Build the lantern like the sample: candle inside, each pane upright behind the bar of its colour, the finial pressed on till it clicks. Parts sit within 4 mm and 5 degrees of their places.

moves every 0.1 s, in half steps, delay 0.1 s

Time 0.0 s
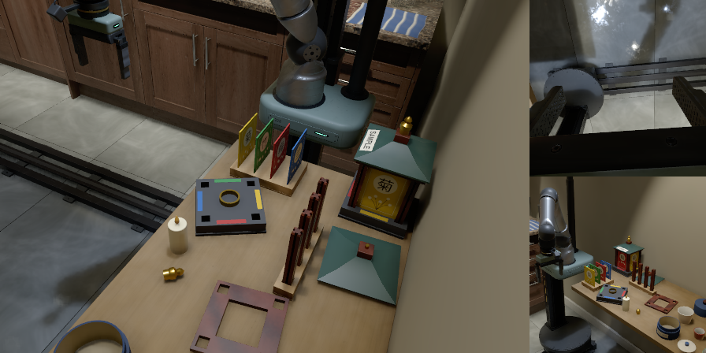C540 R410613471500600500409500540110e485532518

hold
R507502489
R519506471
R533514450
R544520432
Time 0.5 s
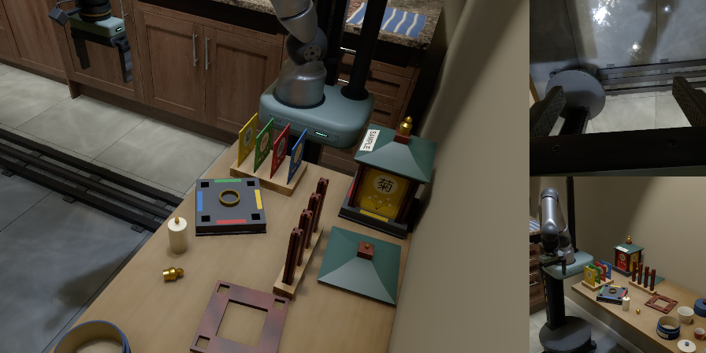C540 R413614466500600500409500540110e485532517

R551526420
R556530416500502500487
R556530416500504500500
R556528416500504500475
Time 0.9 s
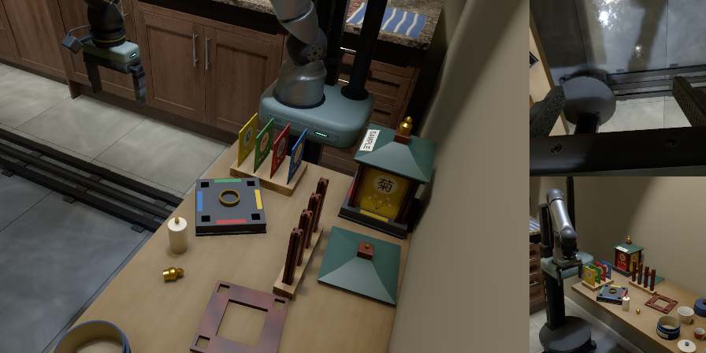C540 R423619451500600500409500541110e487533510

R556530414500504500500
R556532414500506500487
R554534417500506500500
R554534417498506501488
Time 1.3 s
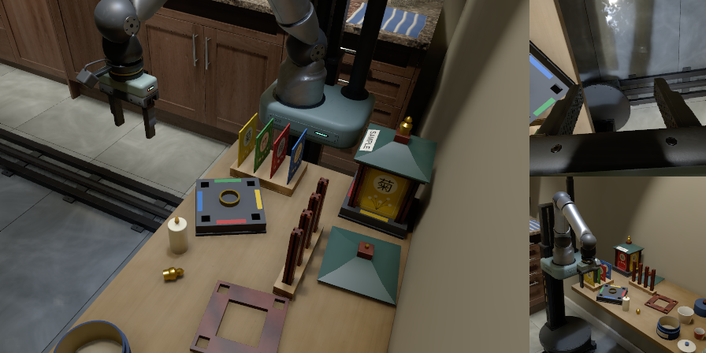C540 R438627430500600501411499545072e487536500

R554534417498506499500
R554534417499506498500
R554538417500504500500
R554540417500504500500e502538445
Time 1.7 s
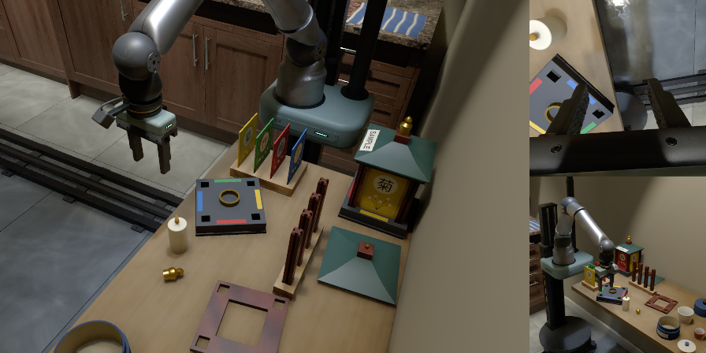C540 R450635411500600500413500549060e488542488

R552540422500504500500
R545542428
R536540445498502501500
R522534468
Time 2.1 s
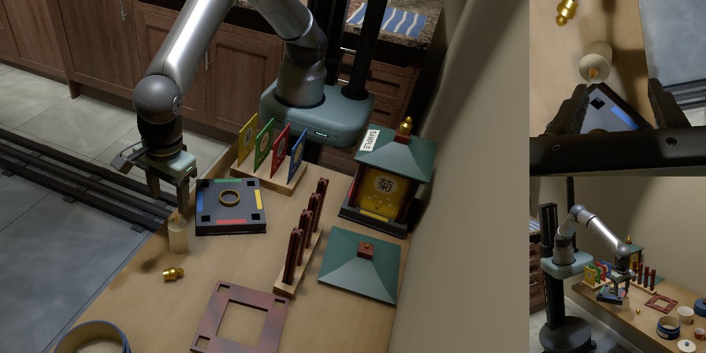C540 R461644394500600501414500551060e489551474

R509522487
hold
R500500500
hold
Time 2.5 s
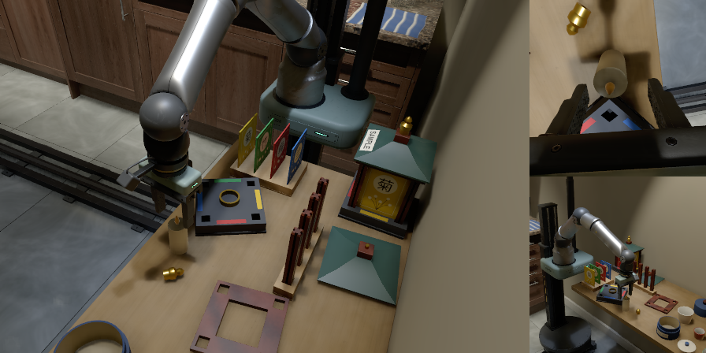C540 R463648391500600500414500552060e490555471

hold
R503508497
R508522491
R508538491
R505550494
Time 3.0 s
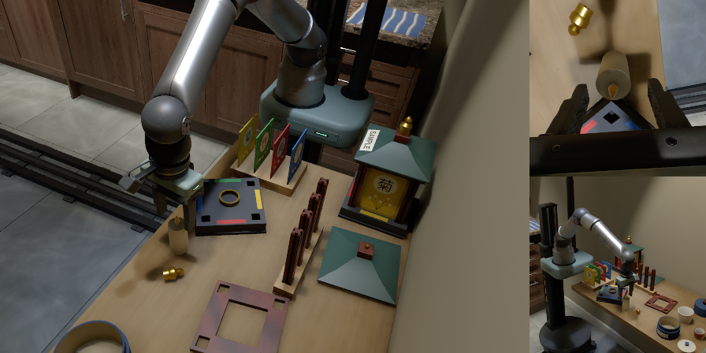C540 R463650390500600500414500552060e490556470

R502550499
R500540500500498500473
R498522501
R498506501500500500500
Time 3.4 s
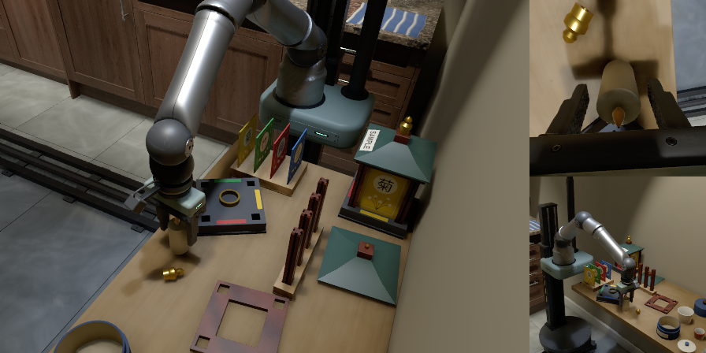C540 R464660390500600500414500551059e489560467

R501498502
R500496500
R500482500500500500495
R502466501
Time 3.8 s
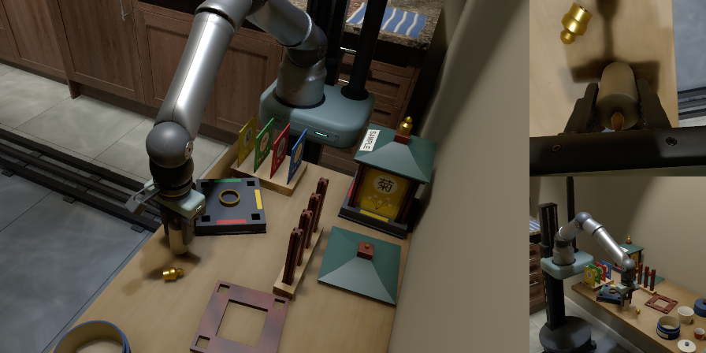C540 R464661390500600500414500551037e489560467

R513448515
R527436534
R543440552
R556458567
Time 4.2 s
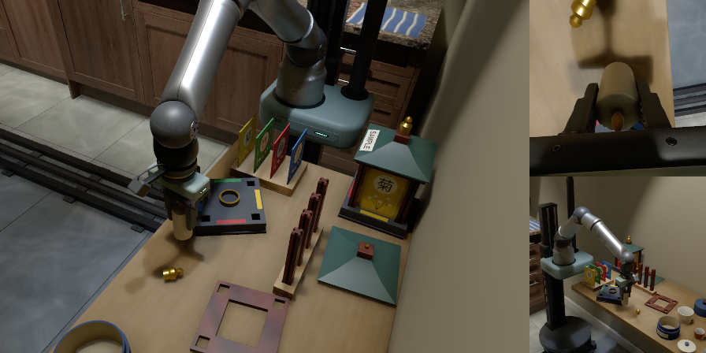C540 R467650394500600500414500551037e492552472

R562476575
R564488579e531444560
R558500574
R549512565
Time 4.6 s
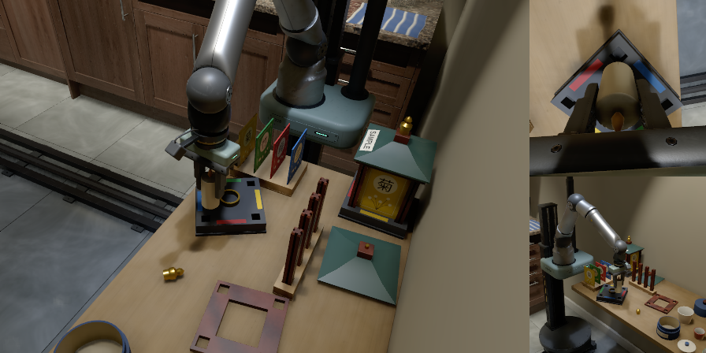C540 R479644407500600499414500551037e499538485

R534520544
R515526521
R504522507
hold
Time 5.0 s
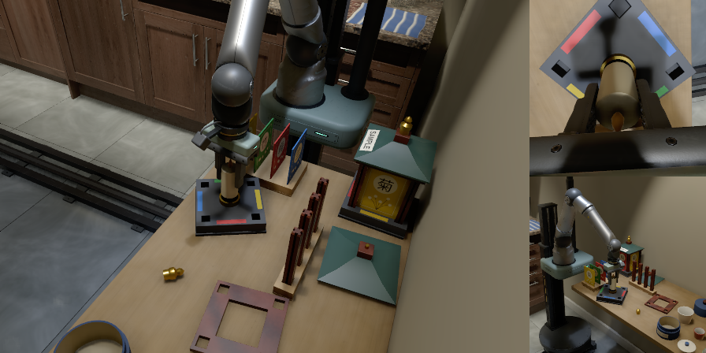C540 R488648420500600500414500551037e503533490

hold
hold
R499500498
R499508498
R499514498
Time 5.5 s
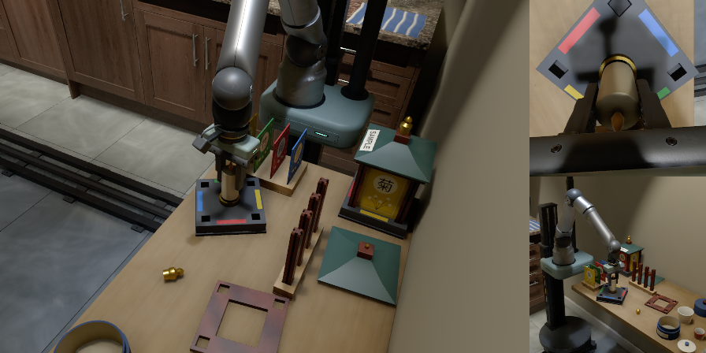C540 R488649420500600500414500551037e503534489

R499516498
R500516500
hold
hold
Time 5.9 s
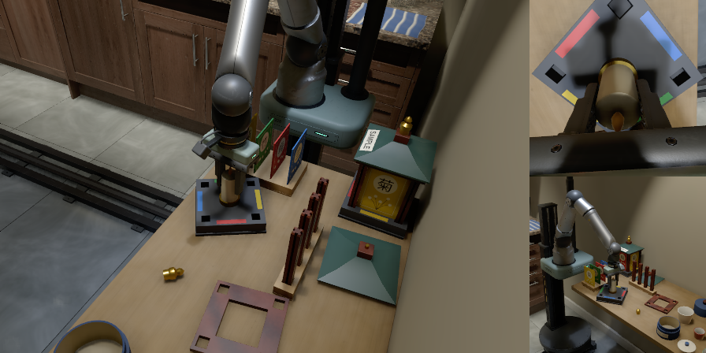C540 R488652420500600500414500551037e502535487

R500500500
hold
R500500500500500500515
hold
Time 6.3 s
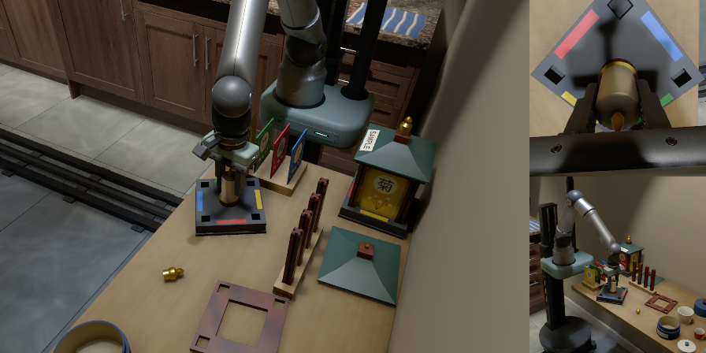C540 R488653420500600500414500551038e502535487

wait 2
R500498500
R500482500
R500460500
R500438500
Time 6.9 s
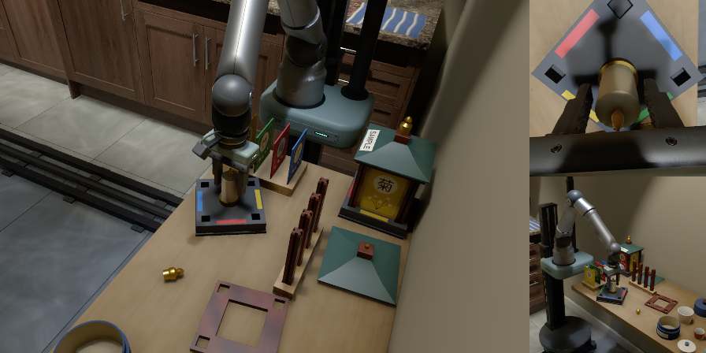C540 R488651420500600500414500551052e502535488

R506422498
R526420490
R547428484500498500496
R568442475500494500500
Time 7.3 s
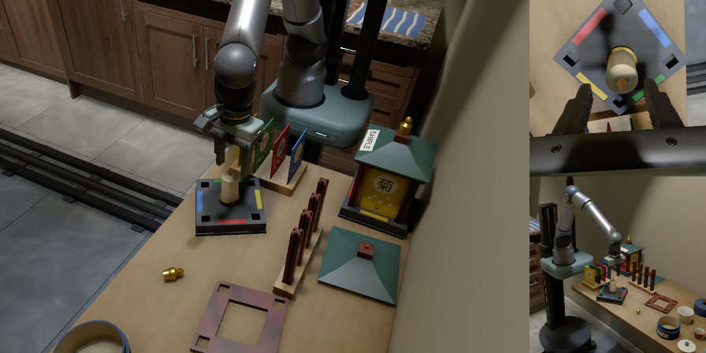C540 R490635419500600500414500551052e507530494

R579454472500492500495
R587466469500490500500
R591474468502488499496
R591480468502490499500
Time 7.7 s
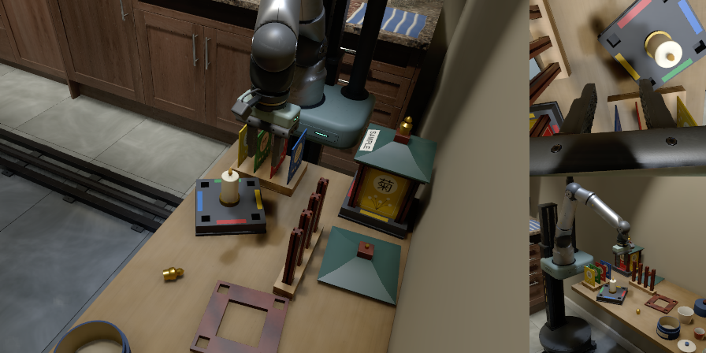C540 R507624413500600499411500546043e514527495

R589486469500492500495
R585494470500494500500
R575504473
R551514482
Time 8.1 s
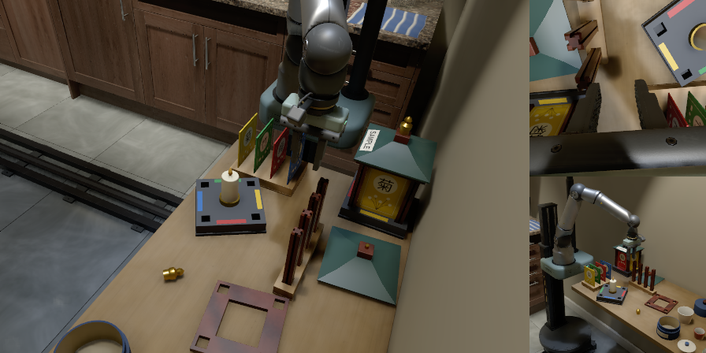C540 R527621406500600500408500540034e519529489

R527516492e498508486
R510512497
hold
R500500500
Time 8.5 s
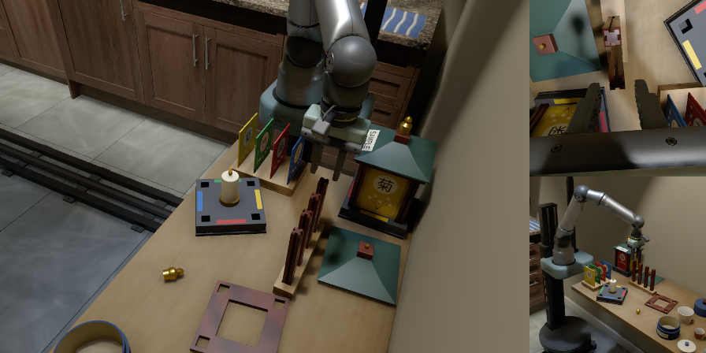C540 R535624403500600501408500540034e520531486

hold
hold
hold
R500512500
R500526500
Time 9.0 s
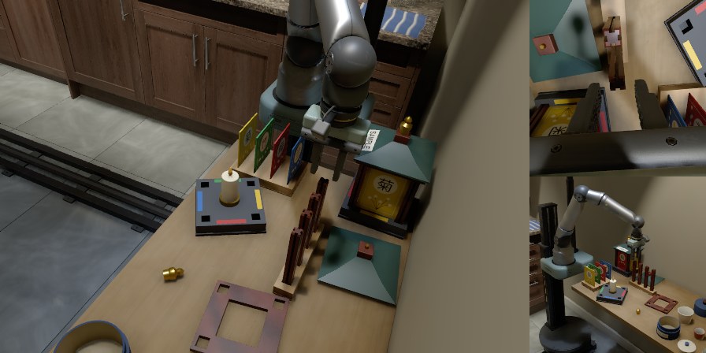C540 R535624403500600500408500540034e520531486

R500538500
R501542502498498501500
R502536501
R502524499499500498479
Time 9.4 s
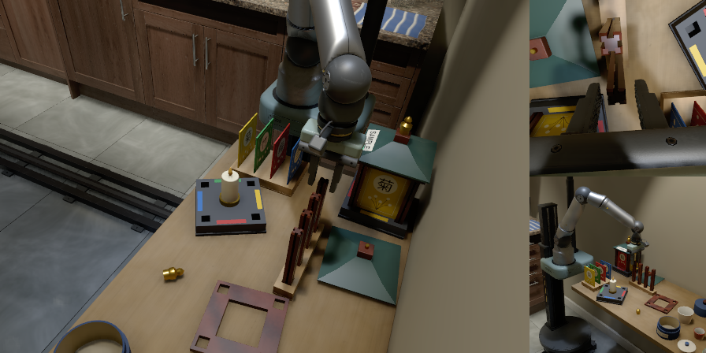C540 R535633404500600500408500539034e519533483

R500512500
R498500501500500500500
R500496500
R500492500
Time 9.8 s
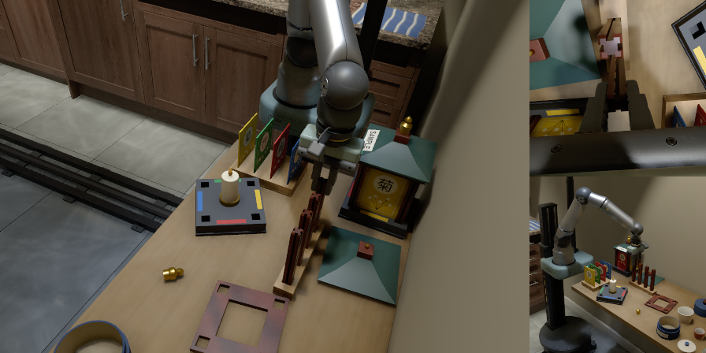C540 R535634404500600500408500539018e519533482

R500480500500500500494
R500464500
R499444502
R492432507500498500500
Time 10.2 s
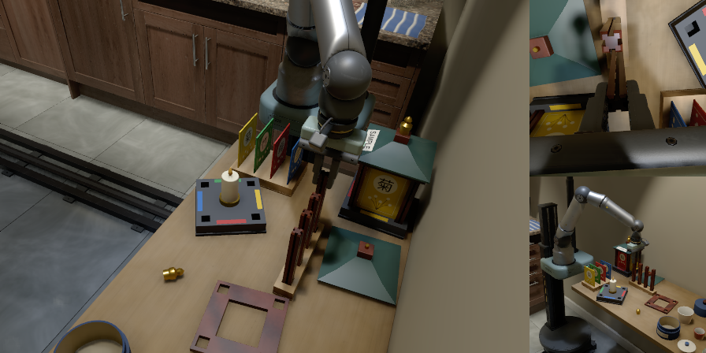C540 R535628404500600500408500539018e520532484

R469440522500492500500
R446456537500484500500
R434474551500476500500
R430488559500472500500
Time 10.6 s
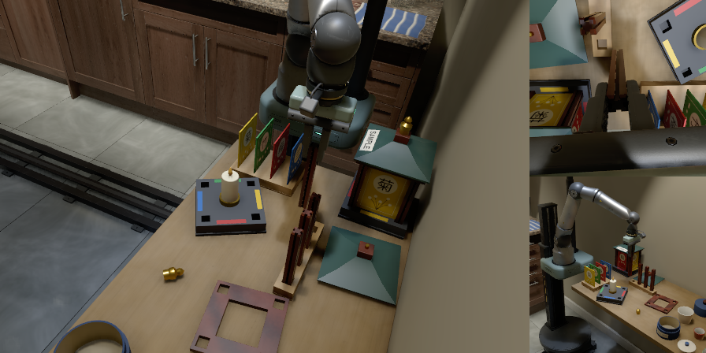C540 R526617410500600499405500531018e520527493

R429500561500470500500
R431510563502470499500
R433516562502470501500
R438522563501470502500
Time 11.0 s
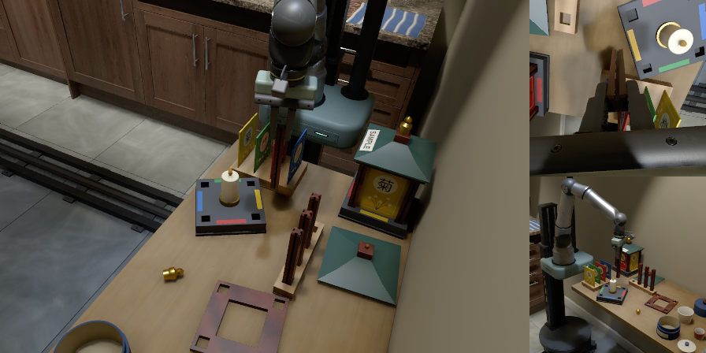C540 R511617424501600500400501508018e519523505

R447528558500472500500
R460532546500476500500
R477530526500484500500
R493526511
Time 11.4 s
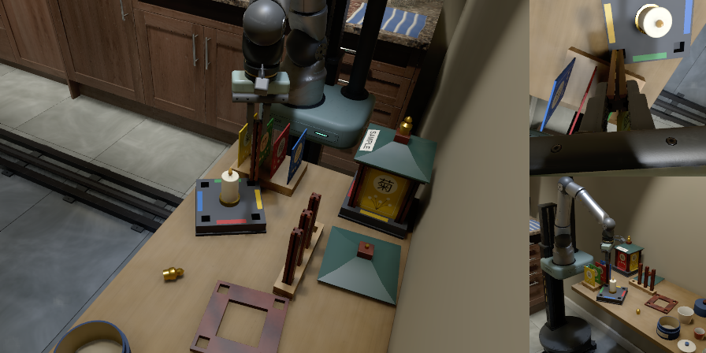C540 R500624435500600500401500488018e519521512

R498516501500498500500
hold
hold
R500506500
R499516498
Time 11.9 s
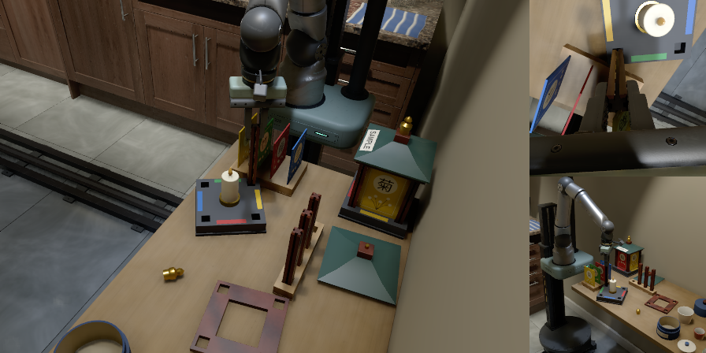C540 R500627435501600500401500486018e518521511

R499522498
R500522500
R500524500
R500522500
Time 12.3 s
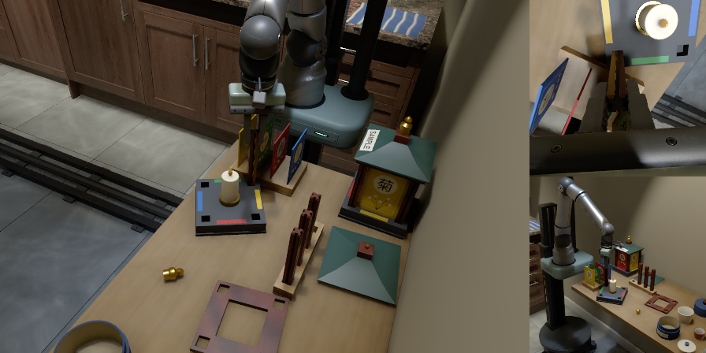C540 R500631435501600500401500486018e516522509

R500512500
hold
R500500500
hold
R500500500502500501515
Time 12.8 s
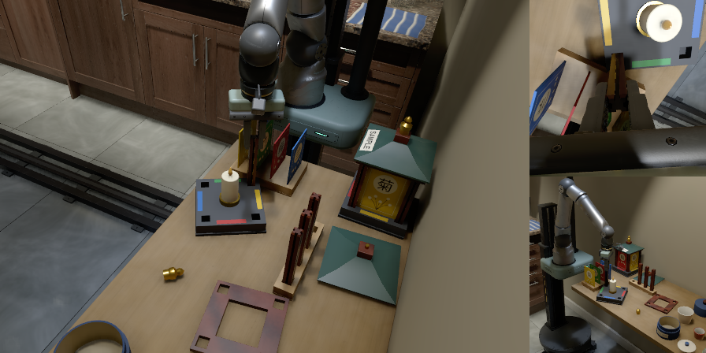C540 R499634435501600500401500486018e515523508

hold
R500500500500500500500
hold
R500498500
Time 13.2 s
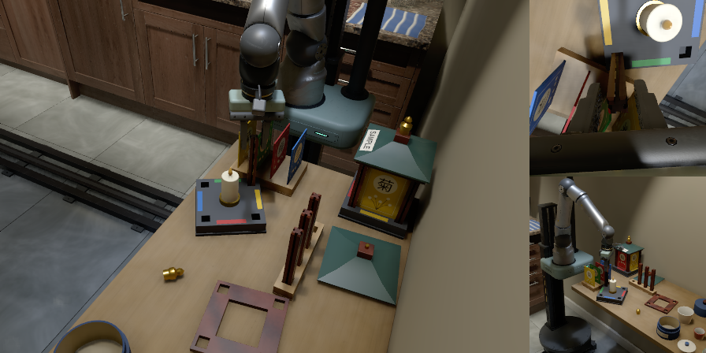C540 R500634435500600500401500486033e515523507

R500484500
R500464500
R505448494
R512442484500504500500
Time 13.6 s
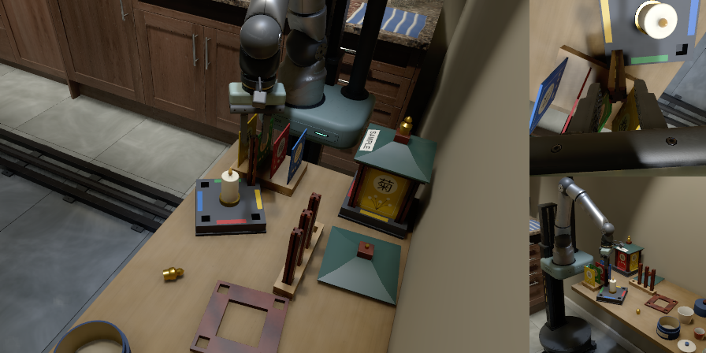C540 R500628435500600500401500486033e517522509

R526452463500514500500
R542464439500524500500
R549478427500528500500
R552488424500528500500e482520447
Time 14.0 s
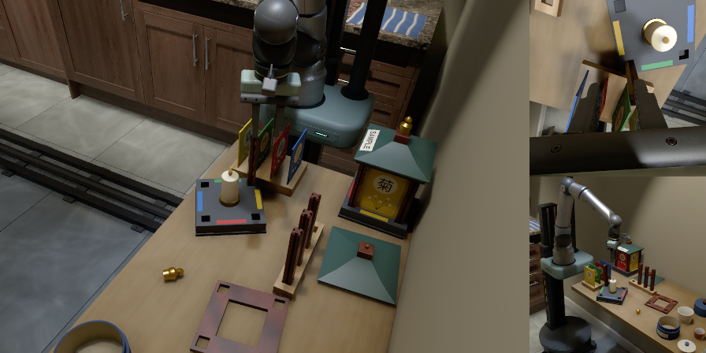C540 R507618425500600500400500499033e519522508

R554496423500528500500
R554502423500528500500
R554508423500528500500
R552512424500528500500
